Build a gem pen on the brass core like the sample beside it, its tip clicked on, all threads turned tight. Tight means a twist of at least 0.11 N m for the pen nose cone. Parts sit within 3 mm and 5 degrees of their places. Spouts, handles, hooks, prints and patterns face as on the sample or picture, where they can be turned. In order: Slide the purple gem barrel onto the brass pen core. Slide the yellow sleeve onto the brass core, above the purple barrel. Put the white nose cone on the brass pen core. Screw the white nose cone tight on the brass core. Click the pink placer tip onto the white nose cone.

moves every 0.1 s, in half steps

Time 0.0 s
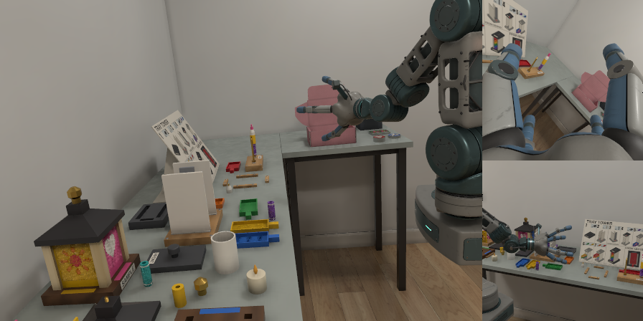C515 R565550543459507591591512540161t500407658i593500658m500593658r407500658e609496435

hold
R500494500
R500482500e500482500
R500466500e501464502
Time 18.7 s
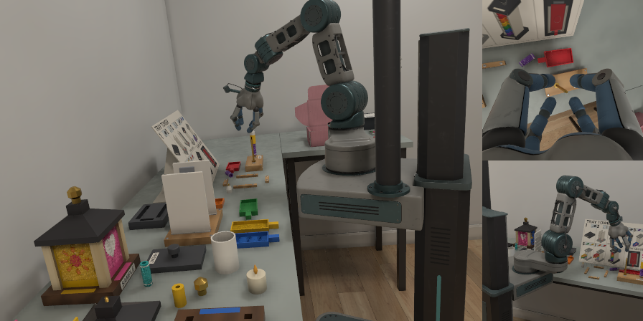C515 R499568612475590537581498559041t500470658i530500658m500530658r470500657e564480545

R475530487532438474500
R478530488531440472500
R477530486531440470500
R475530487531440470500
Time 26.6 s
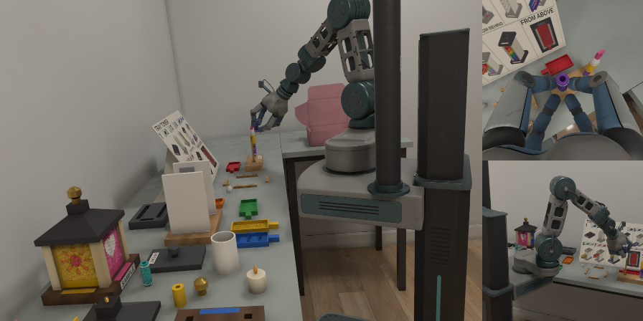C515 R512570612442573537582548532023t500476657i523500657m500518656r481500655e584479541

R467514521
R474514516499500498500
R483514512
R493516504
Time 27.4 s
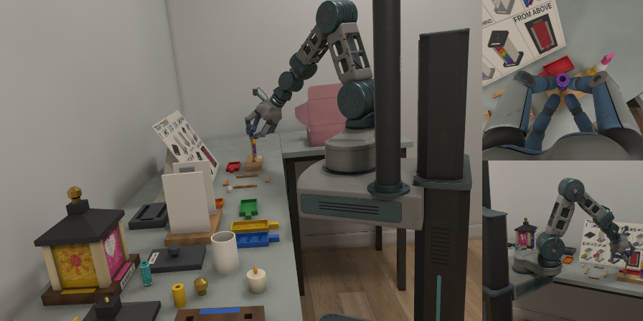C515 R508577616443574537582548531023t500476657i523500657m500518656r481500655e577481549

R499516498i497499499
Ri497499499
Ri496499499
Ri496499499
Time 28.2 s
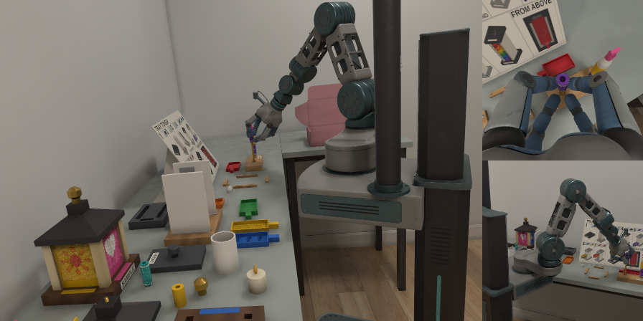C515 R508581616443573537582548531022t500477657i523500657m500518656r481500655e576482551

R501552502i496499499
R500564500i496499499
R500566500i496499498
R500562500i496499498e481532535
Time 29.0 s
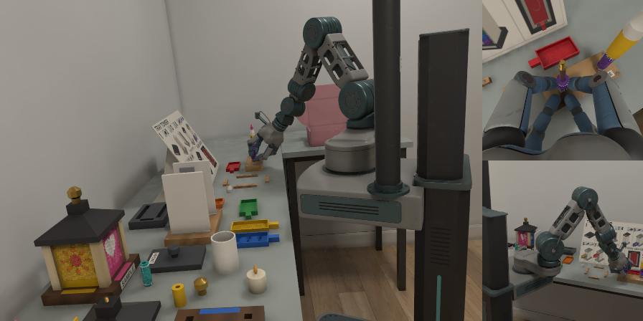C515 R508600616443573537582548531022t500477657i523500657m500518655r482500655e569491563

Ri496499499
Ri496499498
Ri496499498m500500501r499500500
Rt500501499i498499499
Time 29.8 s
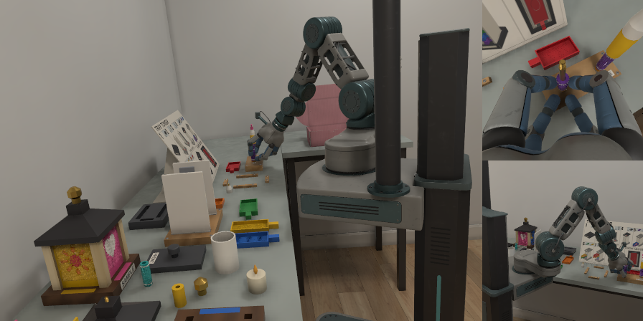C515 R508600616443573537582548531028t500474657i526500657m500520654r480500655e569491563

Rt500494500i506500500m500509502r491500502
Rt500497500i504500500m500507502r492500502
Ri501500500m500505502
R500492500m500504502r497500501
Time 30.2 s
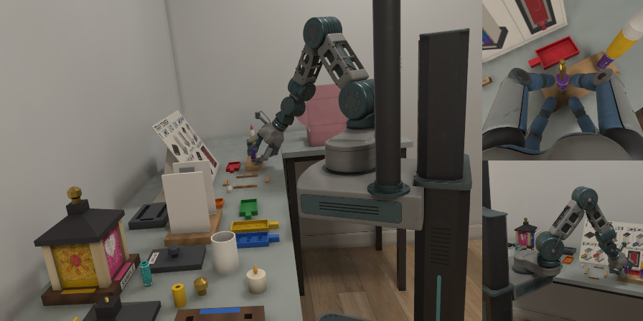C515 R508600616443573537582548531040t500469657i531500658m500528657r471500657e569491563

R500476500m500502501
R500450500
R500420500m500501500r499500500
R500404500
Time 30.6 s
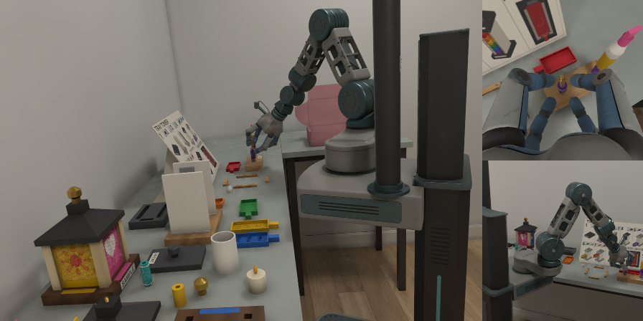C515 R508587616443573537582548531042t500469657i530500658m500530658r470500658e573486557

R500406500
R498422492
R494444479
R488462453499498498500
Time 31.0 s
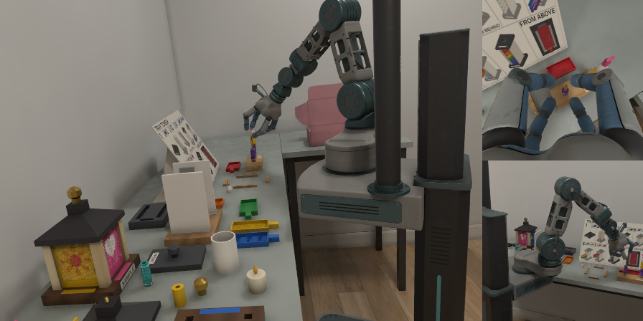C515 R507572612443573537582548531042t500469657i530500658m500530658r470500657e579480546

R483472424501496498500
R479478402501494496500
R478482392499492496500
R478486392498490494500
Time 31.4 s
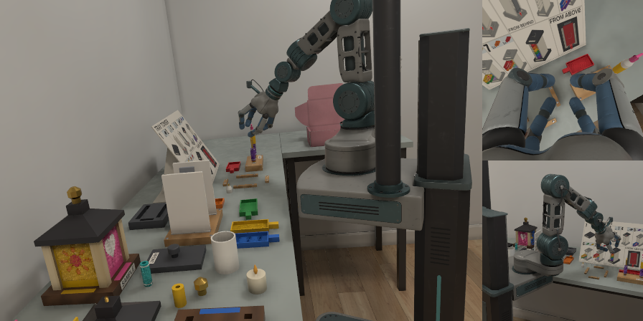C515 R502567592443575535582546535042t500469657i530500658m500530658r470500657e584478533

R476488392500486492500
R476490392500484492500e533502490
R476490392500484492500e524498495
R478490392500484492500e515498493
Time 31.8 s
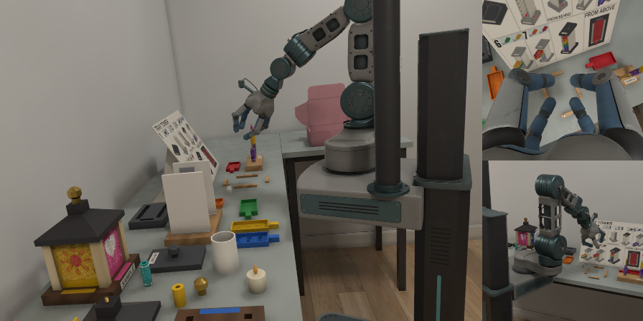C515 R498565570445578529580540544042t500469657i530500658m500530658r470500657e591478529

R476490386498484492500e508500498
R472490387498484492500e502500508
R476490392498484492500e493500517
R477488390500482494500
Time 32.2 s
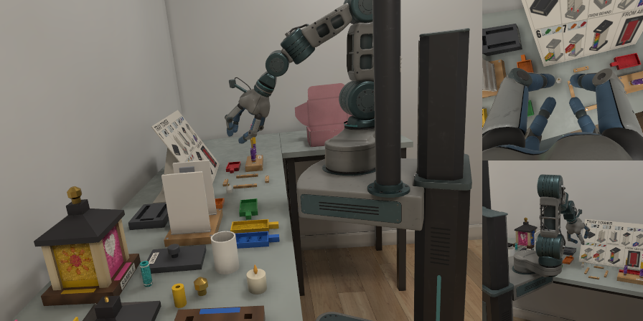C515 R492563546446581522577537553042t500469657i530500658m500530658r470500657e592478530

R475488391500482494500
R476490392498484494500
R478490392498484494500
R476490392498484494500e441500514
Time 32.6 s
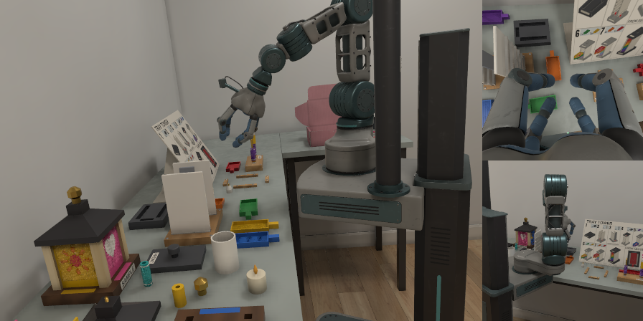C515 R487561523447584515571534561042t500469657i530500658m500530658r470500657e584478533

R476490392498484494500e429500520
R476490392498482494500e422500511
R476490392499482496500e421500495
R478490392499484496500e423500480
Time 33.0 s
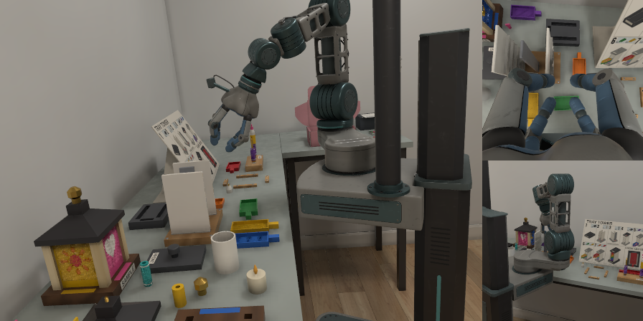C515 R482558500449585508564532570042t500469657i530500658m500530658r470500657e569478535

R476490392499484496500e421500474
R478490392499482496500e420502470
R476488392499484496500e427502459
R478488392499484498500
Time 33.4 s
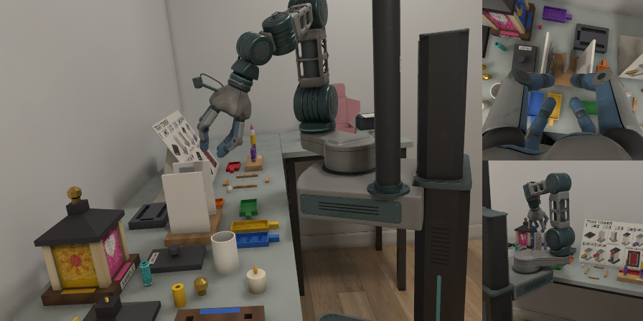C515 R477556477451587502557531576042t500469657i530500658m500530658r470500657e552478528

R478488392498482499500
R478490392498482499500
R476490394498482499500
R476490392498482499500
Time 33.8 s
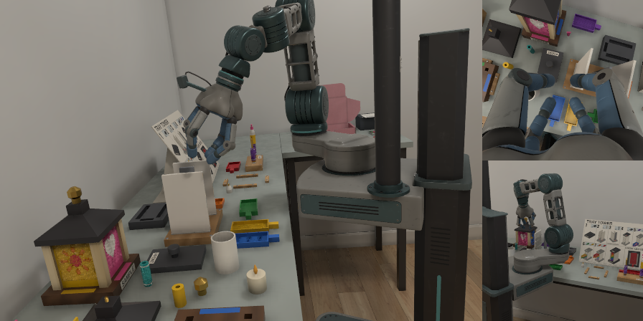C515 R472554453453588494547530583042t500469657i530500658m500530658r470500657e541479515

R478488392498484499500
R478490392498484501500
R478490392496482501500
R476492394496482501500
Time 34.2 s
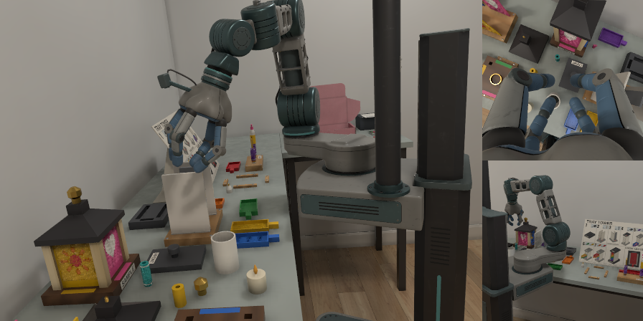C515 R467552430455588488537531588042t500469657i530500658m500530658r470500657e531483500

R476500394496482501500
R477518396496484501500
R479538404496484501500
R484562421496484501500
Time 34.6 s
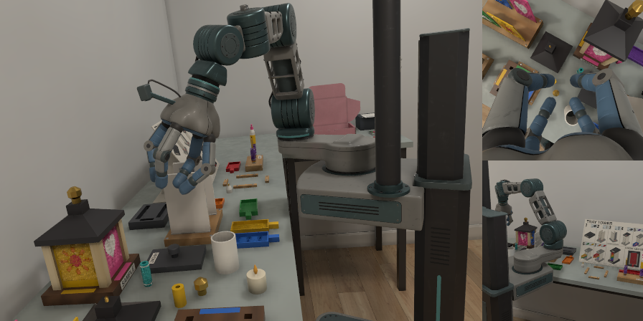C515 R462557409457588481526533591042t500469657i530500658m500530658r470500657e523488484

R489584443496484501500
R491600465497486503500
R495608485497488503500
R499610496496490501500e492542488
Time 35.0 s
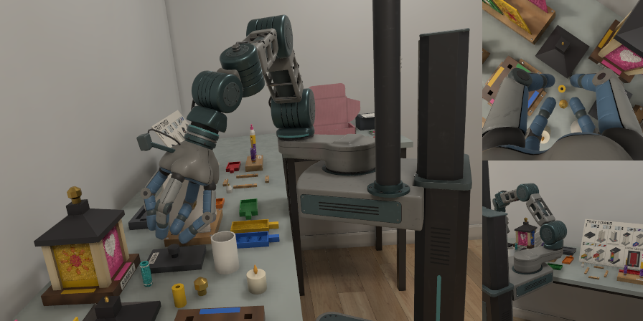C515 R460578401457587476517534593042t500469657i530500658m500530658r470500657e519495477

R501608504e492540486
R502594506498496501500e492532486
R501568502498496501500e493524490
R501538502
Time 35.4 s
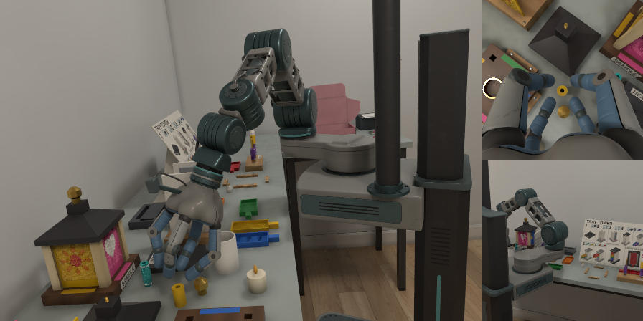C515 R460595401458587474514535593042t500469657i530500658m500530658r470500657e517503473

hold
hold
hold
hold
R498512501
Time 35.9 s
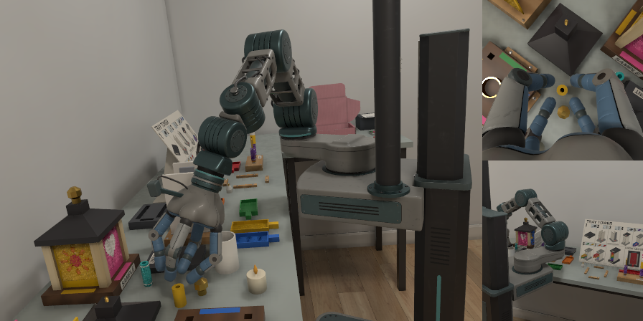C515 R461596402458587473514535593042t500469657i530500658m500530658r470500657e517503473

R498526501
R498540501
R500548500
R500540500
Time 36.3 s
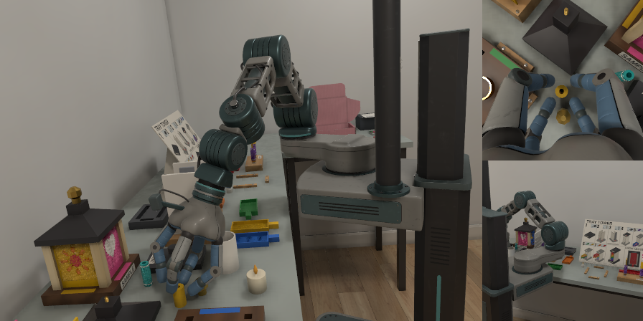C515 R460604402458587474514535593042t500469657i530500658m500530658r470500657e516507471

R500526500
R500512500
hold
hold
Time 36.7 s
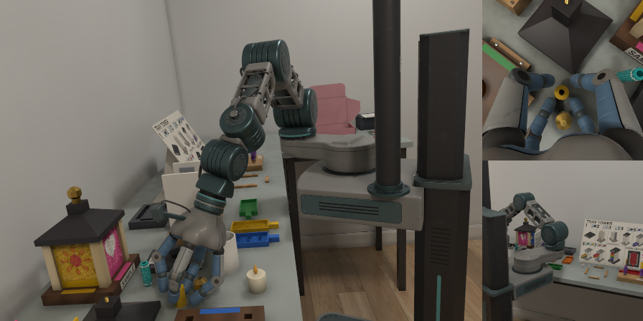C515 R460608402458587473514535593042t500469657i530500658m500530658r470500657e515509469

hold
Rt500511501i488500500m500488500r512500500
hold
Rt500512500i487500500m500487500r512500500
Rt500503498i495500498m500495498r504500498
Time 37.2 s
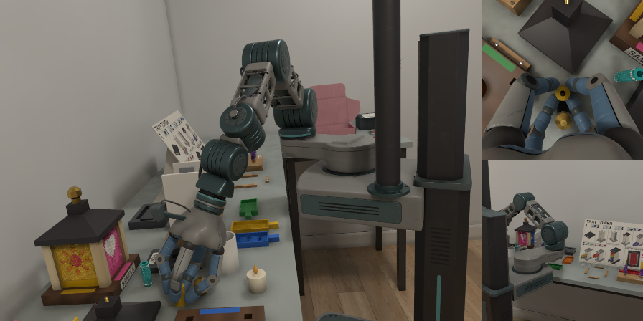C515 R460608402458587473514535593021t500480658i520500658m500520658r480500658e515509469

Rt500504497i493500496m500492496r507500496
Rt500504497i493500495
R500492500i494500497r507500497
R500474500t500503499m500494497
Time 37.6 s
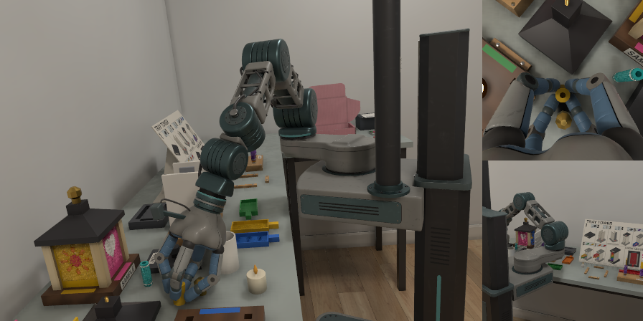C515 R460606402458587473514535593019t500481656i519500656m500519657r480500657e515508470

R500446500
R500416500
R500398500
R501394502
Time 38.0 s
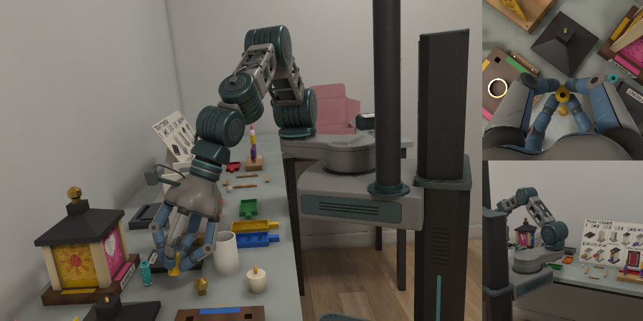C515 R460588402458587473514535592020t500481656i519500656m500519657r480500657e518501474

R505404509
R510422526501504498500
R521442554501506496500
R531456581501510496500
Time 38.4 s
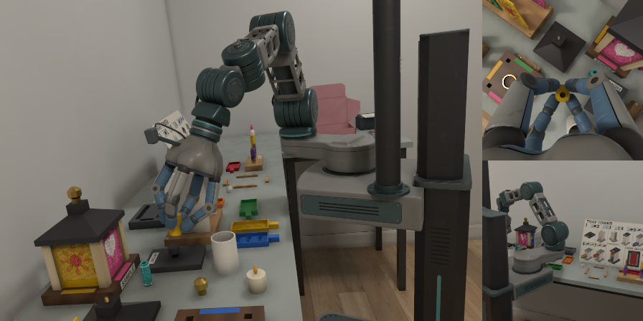C515 R463573410459587474517535592020t500481656i519500656m500519657r480500657e522493483

R540468597501512496500
R542480602500516494500
R542490604500520492500
R543492606500522492500
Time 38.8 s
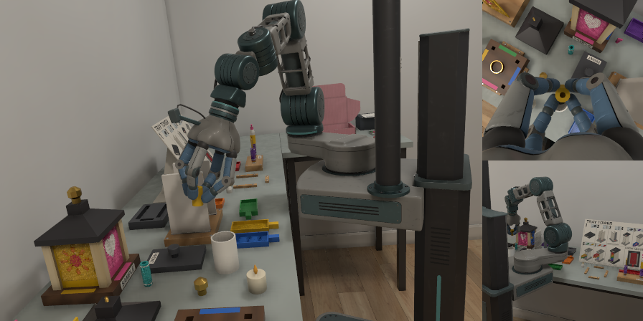C515 R472569431459589479530535589020t500481656i519500656m500519657r480500657e531485500

R543492606502522491500e553480572
R543494606502522491500
R543494606502522491500
R541494607502524491500
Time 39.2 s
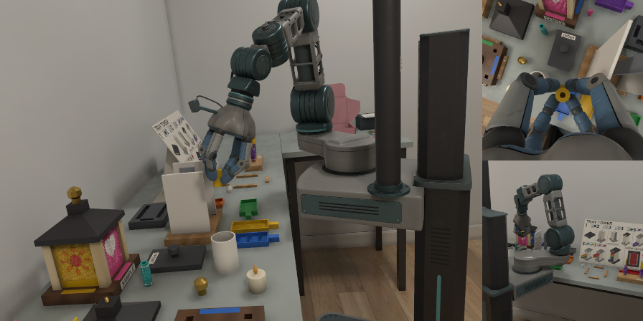C515 R482567454461591485545533583020t500481656i519500656m500519657r480500657e543480516

R541494607502524491500
R539492607502524491500
R537492608502524493500
R533494609502522493500
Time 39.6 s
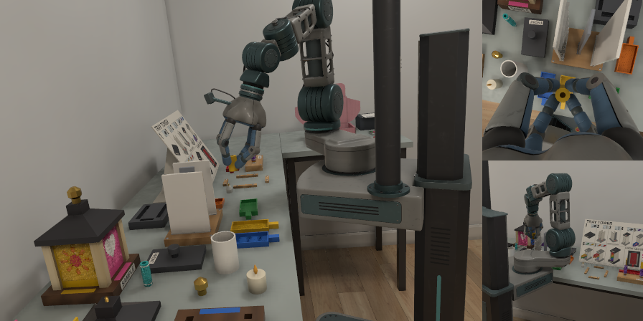C515 R490565477464593492560530574020t500481656i519500656m500519657r480500657e556478530

R531494610502522493500
R529492610501524496500m499493497r508500497
R527492611503524495500
R525492611503524495500
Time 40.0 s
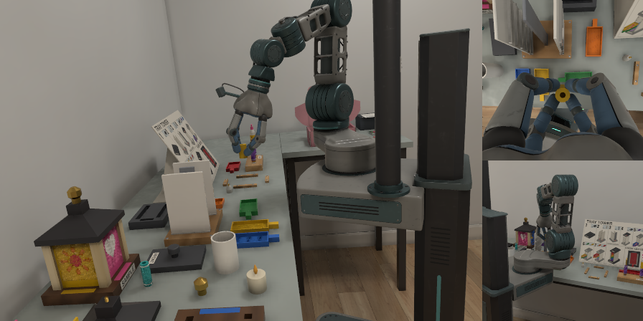C515 R497564500466594498573528563019t500481656i519500657m500519657r481500657e571478540

R523494610503524495500
R521492611503524497500
R517492612503524497500
R515492612501522498500
